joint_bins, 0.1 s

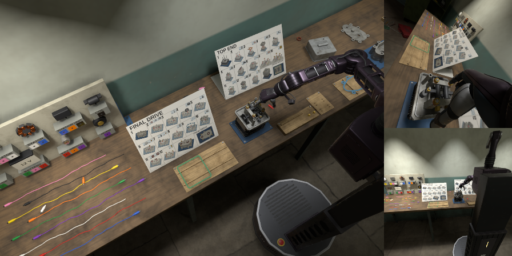R joints 78 24 -96 103 59 -49 29, 469 72 221, 0 -1 -100, 53 85 -1, 57, tips 12 -8 104, 12 88 104, 5 36 62, -8 34 55, -18 33 50. Torso joints 796. Base. Camera -44 699 1407, 44 -20 -88, -49 -87 -5

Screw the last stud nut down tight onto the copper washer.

128 128 128 128 128 128 128 189 128 128 128 128 128 128 128 128 128 128 128 128 128 128 128 128 128 128 128
